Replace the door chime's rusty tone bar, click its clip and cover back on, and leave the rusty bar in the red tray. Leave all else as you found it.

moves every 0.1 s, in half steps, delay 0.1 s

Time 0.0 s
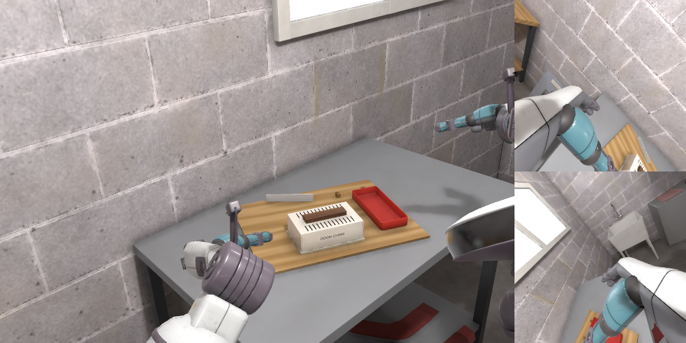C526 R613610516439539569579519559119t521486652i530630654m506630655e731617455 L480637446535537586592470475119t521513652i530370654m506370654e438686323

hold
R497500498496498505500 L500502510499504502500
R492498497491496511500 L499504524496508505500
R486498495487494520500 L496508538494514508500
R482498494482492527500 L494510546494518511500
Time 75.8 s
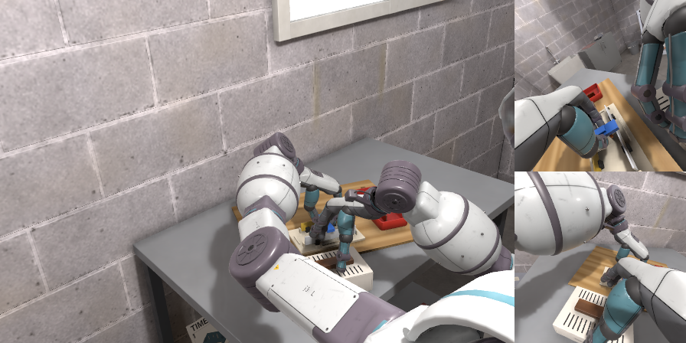C526 R532671487464593489472500596119t521486652i530630654m506630655e649693453 L535683534505600498404504472015t522460653i528425654m506424654e499635422

R504552498 L501502498t501480494i501512496m500508497
R502550501499502502500 Lt500486496i500508498m501505498
R500546500 L500502500t499489497i500506498
R500540500 Lt499491498i500505499m501504499
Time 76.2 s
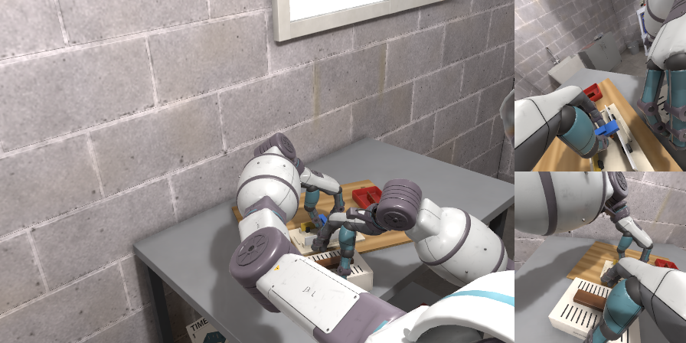C526 R533682487464593489473500596119t521486652i530630654m506630655e654697448 L536683534505600498404504472017t522461653i530424654m506424654e499635422

R500522500 Lt499492498i500504499m500503499
R500508500 Lt499493498i500503499
Re505496506
R500500500 Lt499494499i500503499
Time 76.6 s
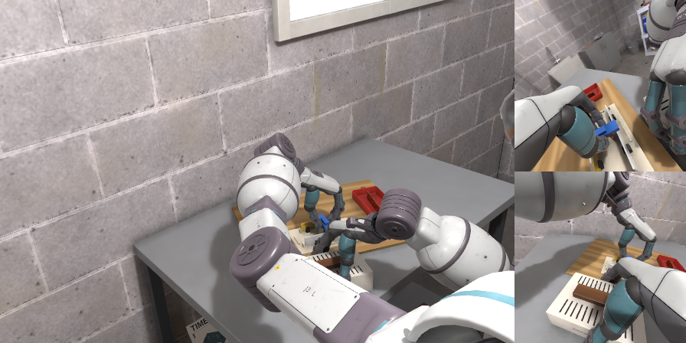C526 R533686487463592490473500596119t521486652i530630654m506630655e656699445 L536683534505600498404504472018t522462653i530424654m506424654e499635422

hold
Li500502499m500502499
hold
Lt499494498
Rt500508502i500497501m500498500 Lt500497499i500502500m500502500
Rt500511502i500495501m500495500 Lt500499500i500501500m500501500
Lt500501500i500500501m500499500
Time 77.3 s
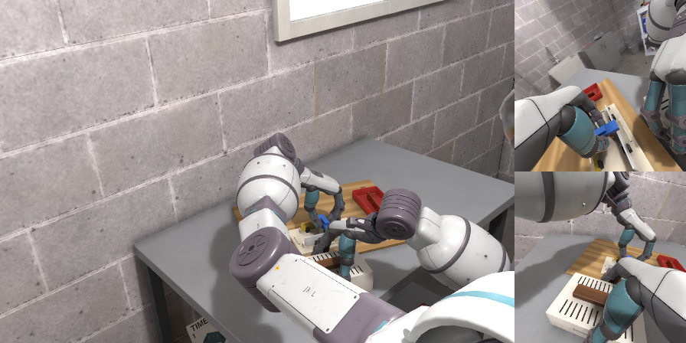C526 R533686487463592490473500596119t521487652i530629654m506630655e657698446 L536683534505600498404504472018t522462653i530423654m505423654e499635422

Rt500504500i500501500m500496500 Lt500501500i500499500
Rt500499500i500502500m500496500 Lt500501500m500499500
Rt500498500m500496500 Lt500501500i500498499m500499500
Rt500501500i500498501m500501500 Lt500505500i500495500m500496500
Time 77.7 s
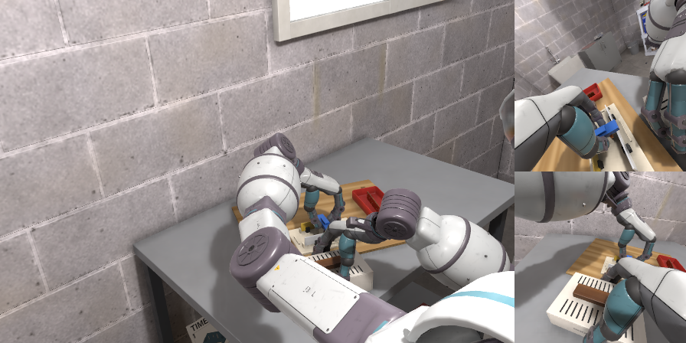C526 R533686487463592490473500596112t521495653i530629654m506625655e657698446 L536684534505600498404504472021t522464653i530422655m505422654e499635422

Rt500515502i500491502m500499500 Lt500508500i500492500m500492500
Rt501531502i499483504m500493500 Lt500509500i500490501m500490500
Rt502543500i499474504m500486500 Lt500506500i500493500
Ri499475504 Lt500502500
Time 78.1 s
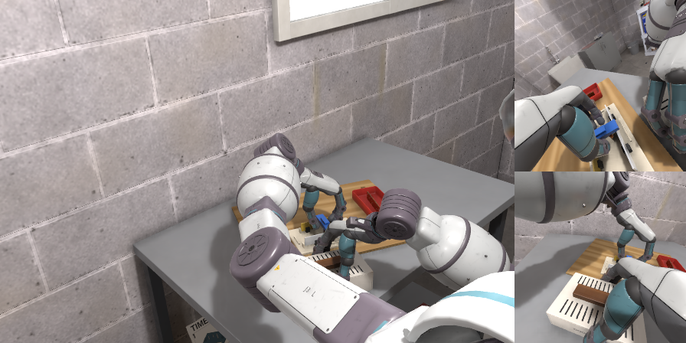C526 R533686487463592490473500596107t521497654i530625655m506624655e657698446 L536684534505600498404504472035t522471654i530415654m505415654e499635422

Ri499473504m500485500
hold
hold
L500490500
L500464500
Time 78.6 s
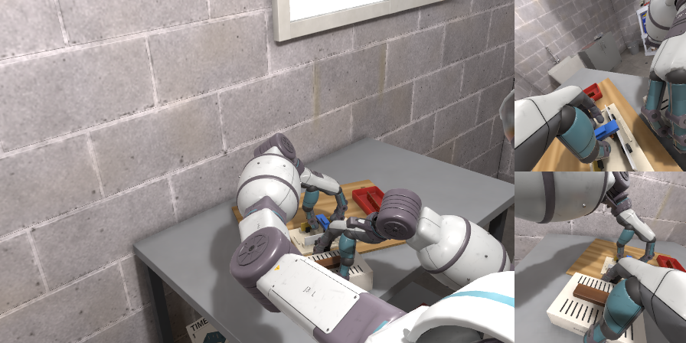C526 R533686487463592490473500596105t522499654i530625655m505623655e657698446 L536683534505600498404504472041t522473654i530411654m505411654e499635422

L492444497500496497500
L474440488499484494500e453488479
L456454479497474490500
L442474473497468488500
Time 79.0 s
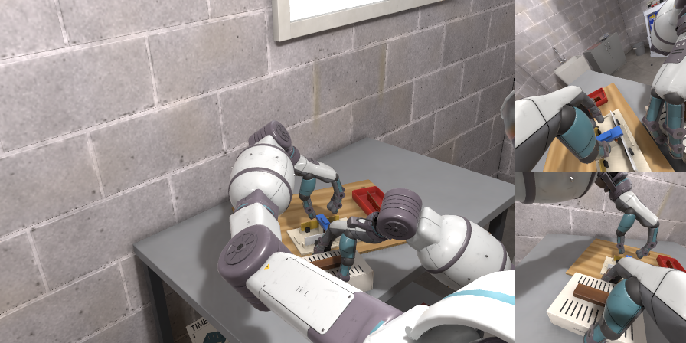C526 R533686487463592490473500596105t522499654i530625655m505623655e657698446 L532672533507600498407506464041t522473654i530411654m505411654e494633420

R498490499 L438492472497466488500
R499466502 L436496471497464488500
R500436503 L439496471497464488500
R501410506 L439494471498464486500e440524433
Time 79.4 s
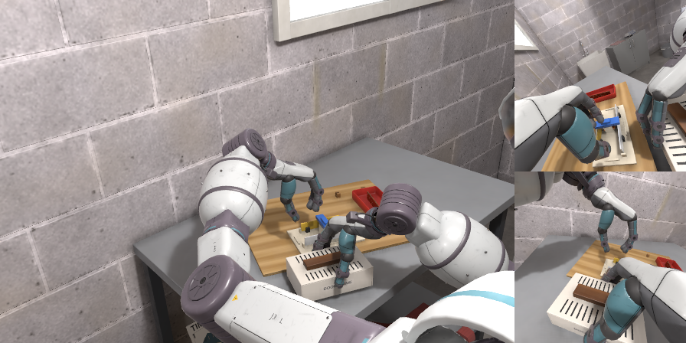C526 R533681487463592490473500596105t521499654i530625655m505623655e655697447 L519669527517599499420513441041t522473654i530411654m505411654e480639407

R501406521 L438494469498464486500
R501428554 L438496469497464488500
R505458585500498500500 L439500471497466488500
R508484605 L441496472497466488500
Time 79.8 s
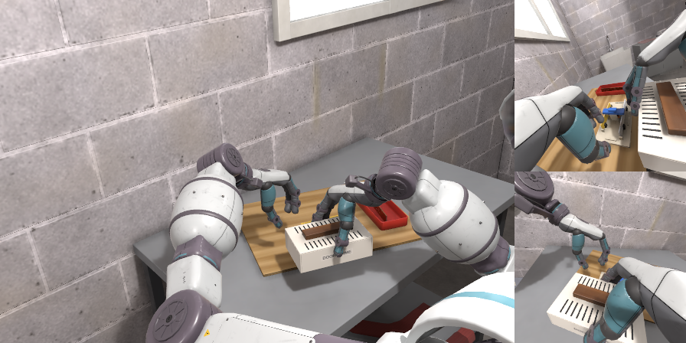C526 R533664495463592490473500596105t521499654i530625655m505623655e648691456 L506668520526596503441518422041t522473654i530411654m505411654e468644393

R508500610 L442496470497466488500
R507504609t501539499i499475504e509472527 L444494472497466488500
R506504606502500501500 L450496474499470489500
R506504600 L463498482499478492500
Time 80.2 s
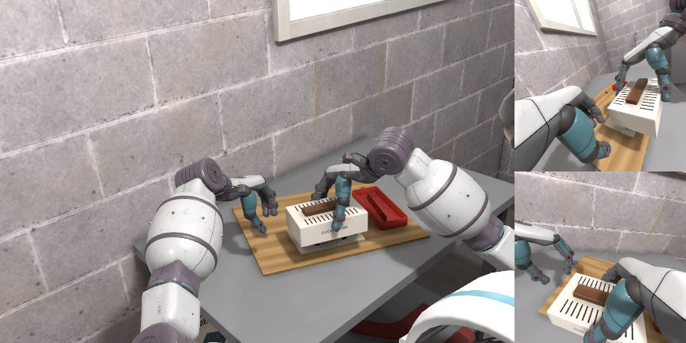C526 R535664518464592488472501596105t521499654i530625655m505623655e648684463 L494667515534594509465521409041t522473654i530411654m505411654e459648379

R507512586502500501500 L477500487498486496500e484498475
R505522559
R504528528 L498498499
R501516508
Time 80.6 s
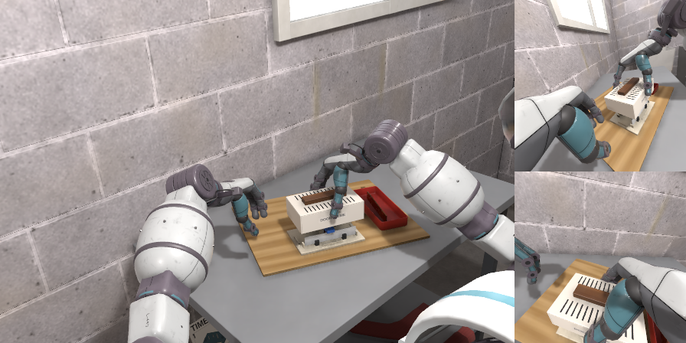C526 R536667534463592488471501596105t521499654i530625655m505623655e648680467 L490666513536593511474521406041t522473654i530411654m505411654e456648373

hold
hold
hold
R501516498502500501500
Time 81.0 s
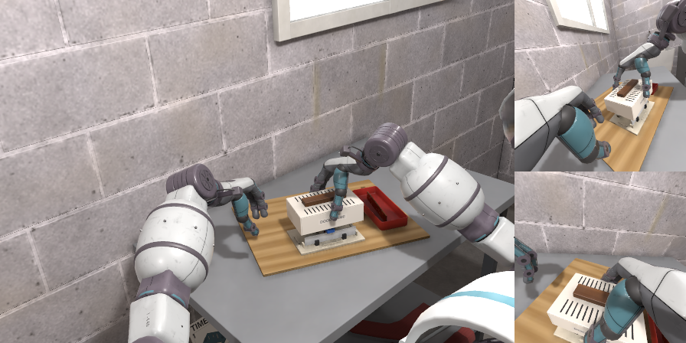C526 R536668535463592489471500596105t521499654i530625655m505623655e649681466 L490666512535593511473521406041t522473654i530411654m505411654e456648373

R504530498500500503500
R504534498
R503530500
R500532500
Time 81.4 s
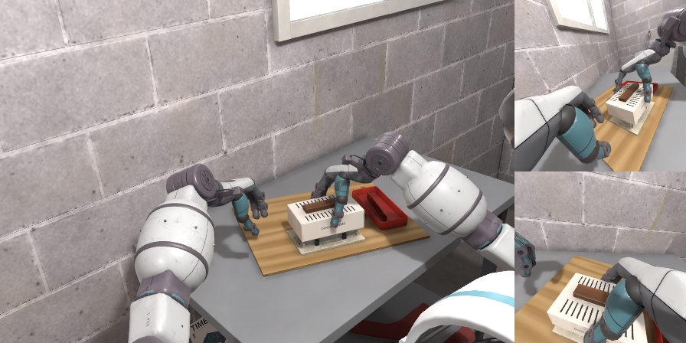C526 R536674535462592489471500596105t521499654i530625655m505623655e650683464 L490666513535593511473521406041t522473654i530411654m505411654e456648373

R500532500
R501530498
R501526498
R500514500 L500500500
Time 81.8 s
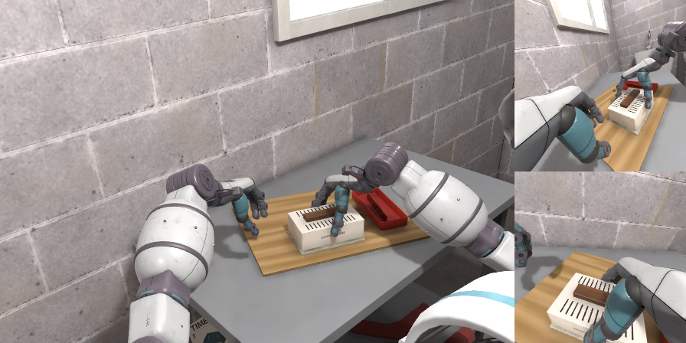C526 R536681535462592489471500596105t521499654i530625655m505623655e652686461 L490666513535593511473521406041t522473654i530411654m505411654e456648373

R500508500
hold
hold
Rt500539499i499475504m501485501
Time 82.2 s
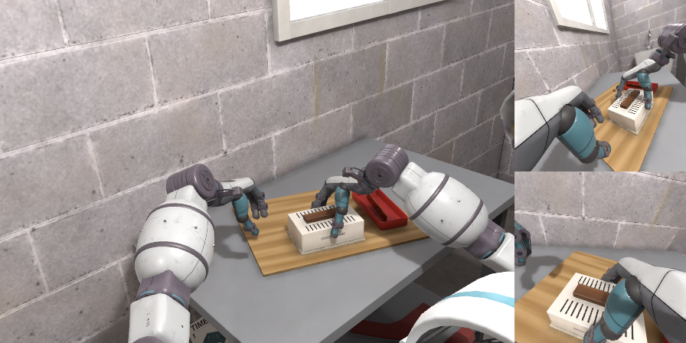C526 R536681535462592489471499596105t521499654i530625655m505623655e652686460 L490666512535593511473521406041t522473654i530411654m505411654e456648373

R500512500
R500524500
R500538500
R500548500t501539499i499473504m500486500
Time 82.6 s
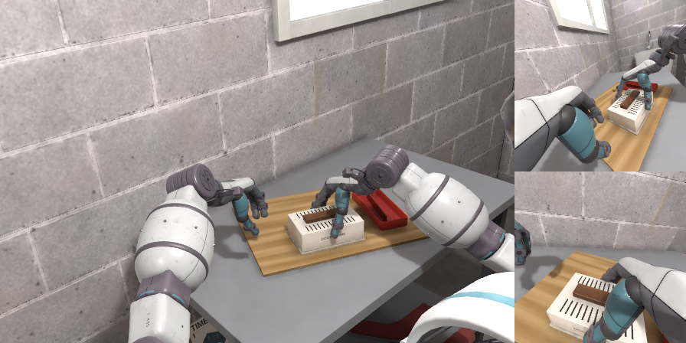C526 R536682535461592490471499596105t522499654i531625655m506623655e652687460 L490666512535593511473521406041t522473654i530411654m505411654e456648373

R500554500
hold
R496546499497502498500
R496530499
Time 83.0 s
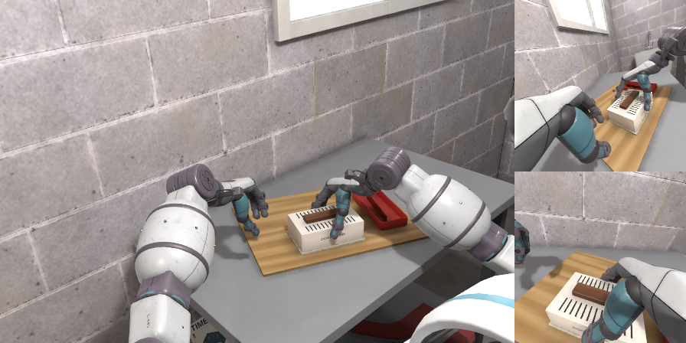C526 R537682535461591490470498596105t525499654i532625655m507623654e653687459 L490666512535593511473522406041t522473654i530411654m505411654e456648373

R496514499
R496502499
R497494500
hold
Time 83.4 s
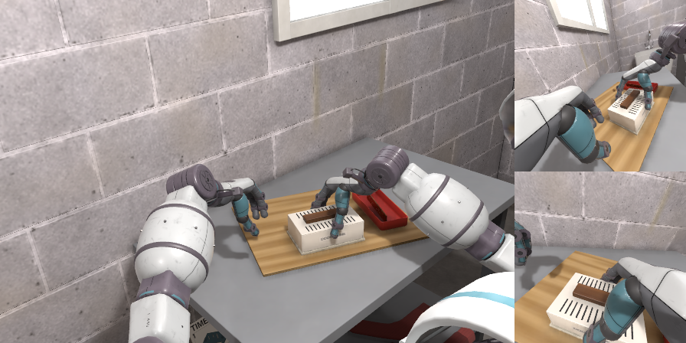C526 R536682535461592489471499596105t522499654i531625655m506623654e652687460 L490667513535593511473521406041t522473654i530411654m505411654e456648373

R500496500
Rt503540499
hold
Rt502524501i499484503m500492500
R500498500t500504501i500497501m500499500e504494505
R500500500t500499500i500501500m500501500
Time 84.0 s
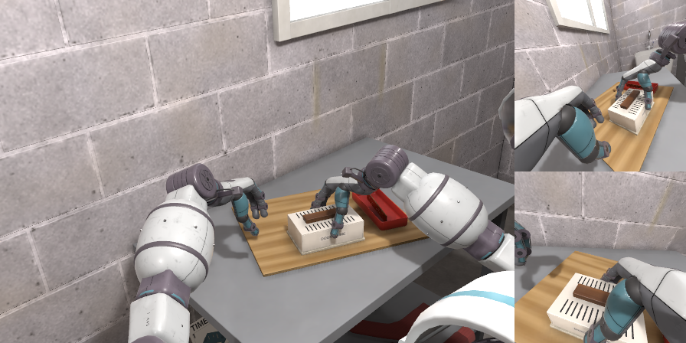C526 R536682535461592489471499596105t521499654i530625655m506623655e652687460 L490666513535593511473521406041t522473654i530411654m505411654e456648373

R501502498
R501494498t500501500m500501500
R500474500t500500501i500499500m500501500
R500450500t500497500i500501500m500504500
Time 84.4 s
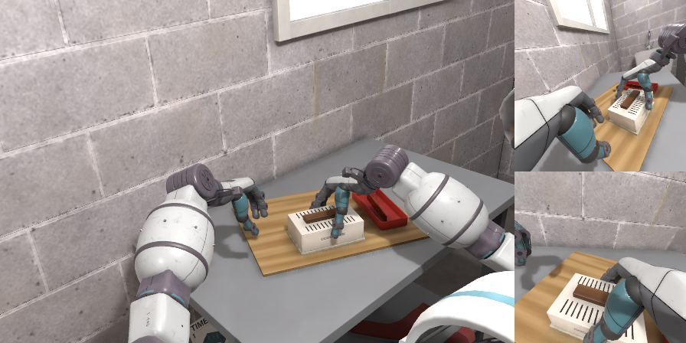C526 R536681535461592489472499596110t521496653i530628654m505625655e652686460 L490666513535593511473521406041t522473654i530411654m505411654e456648373

R503428500t501491498m500505500
R514422495503500500500t501491498
R539428489511502499500i500504499
R563442481517502501500
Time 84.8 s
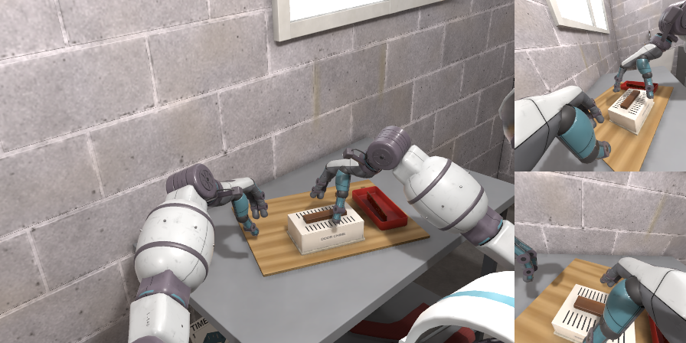C526 R537667534461592490472498596119t521489652i530627655m505630655e651681465 L490666513535593511473521406041t522473654i530411654m505411654e456648373

R578454477522504502500
R582462475523504500500
R577468476521504499500
R564474479517502501500e573496481
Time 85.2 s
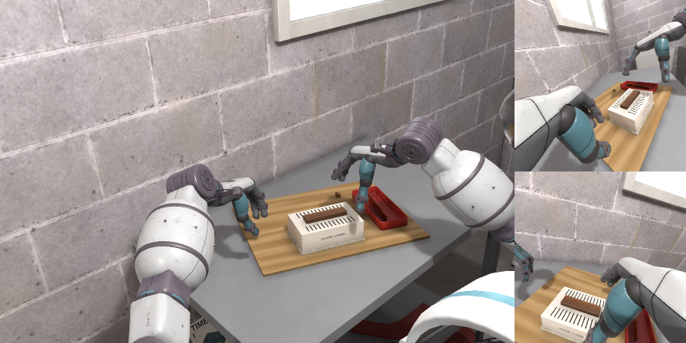C526 R553656530461592506475483595119t521486652i530630654m505630655e665681463 L490666513535593511473521406041t522473654i530411654m505411654e456648373

R548482487513502500500
R532488492508502499500
R514494495
R503500500
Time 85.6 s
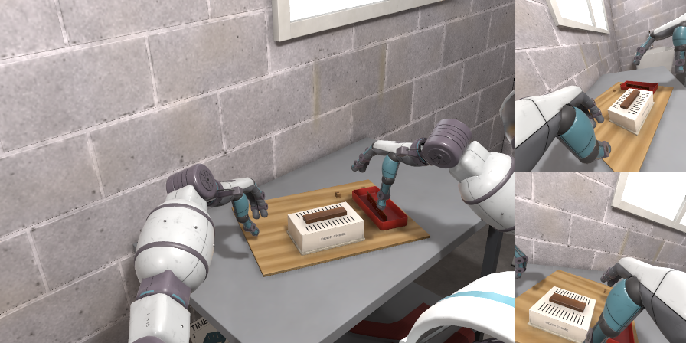C526 R564651527461591517477472593119t521486652i530630654m505630655e677681459 L490666512535593511473521406041t522473654i530411654m505411654e456648373

hold
hold
hold
hold
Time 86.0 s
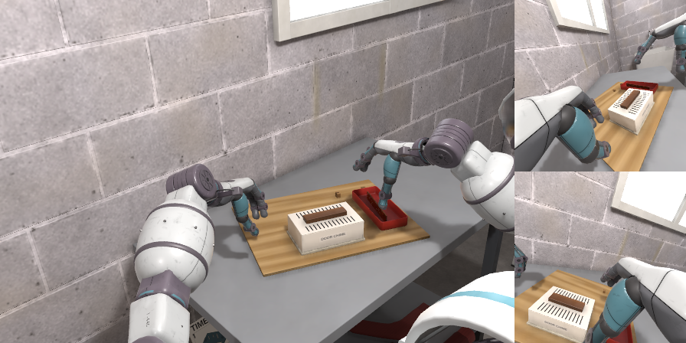C526 R564651527461591517477473593119t521486652i530630654m505630655e678681459 L490666513535593511473521406041t522473654i530411654m505411654e456648373

hold
hold
hold
hold
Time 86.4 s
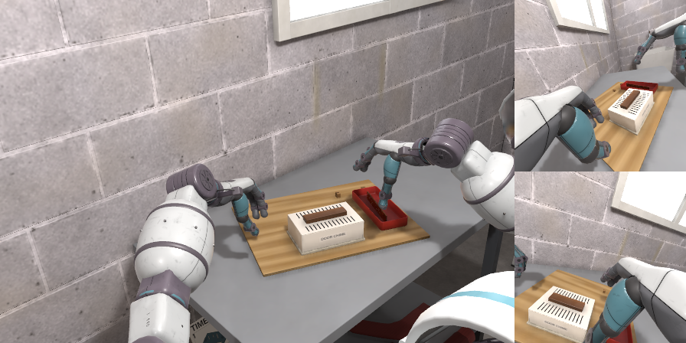C526 R565651527461591517477473593119t521486652i530630654m505630655e678681459 L490666513535593511473521406041t522473654i530411654m505411654e456648373

hold
hold
hold
hold
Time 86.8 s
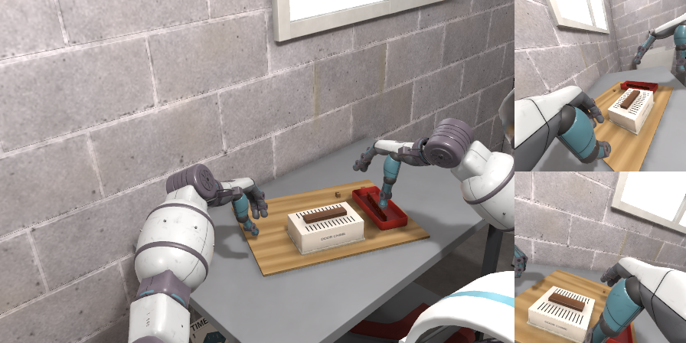C526 R565651527461591517477473593119t521486652i530630654m505630655e678681459 L490666513535593511473521406041t522473654i530411654m505411654e456648373

done
